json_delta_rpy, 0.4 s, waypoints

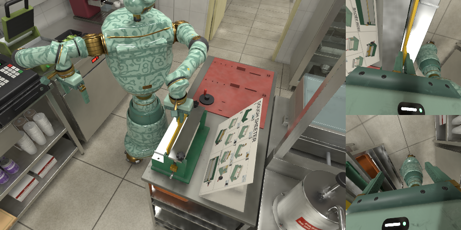R 359 -358 1140, 0 0 -100, -77 -64 0, 110. L 595 42 1088, 2 9 -100, -68 -73 -9, 6. Base. Camera 1132 -193 1780, -62 23 -75, 33 94 1

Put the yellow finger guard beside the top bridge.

{"right": {"position": {"x": 0.2, "y": -0.3, "z": 0.4}, "rotation": {"roll": 0.0, "pitch": 0.2, "yaw": 0.0}}, "left": {"position": {"x": 5.7, "y": 1.2, "z": -5.4}, "rotation": {"roll": -1.9, "pitch": 0.1, "yaw": -0.4}, "grip": 0.00}, "base": {"forward": -0.3, "left": 0.2, "turn_left": 0.0}}
